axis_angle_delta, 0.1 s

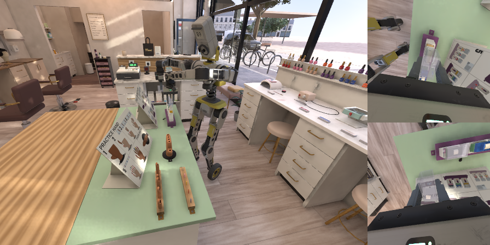R 300 -340 244, 0 0 -100, 44 90 0, 33. L 384 -79 208, 0 0 -100, 87 -50 0, 33. Base. Camera 1070 857 696, -57 -64 -51, -75 66 2

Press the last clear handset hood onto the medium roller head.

right position: 0.0 0.0 0.0; gripper: 2.3
left position: 0.0 0.0 -1.0; gripper: 0.0
base: 0.0 0.0 0.0
